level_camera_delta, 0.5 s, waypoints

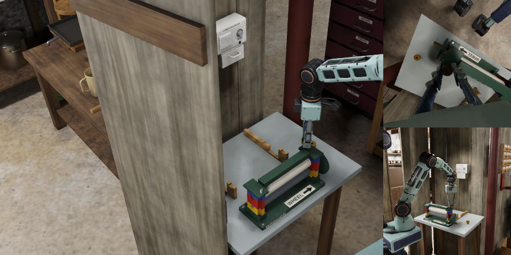R 305 1166 1249, 0 100 0, -12 0 -99, 29. Base. Camera 2114, -5 65 75, 100 8 0

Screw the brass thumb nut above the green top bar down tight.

R498500499500544500514 B500500500
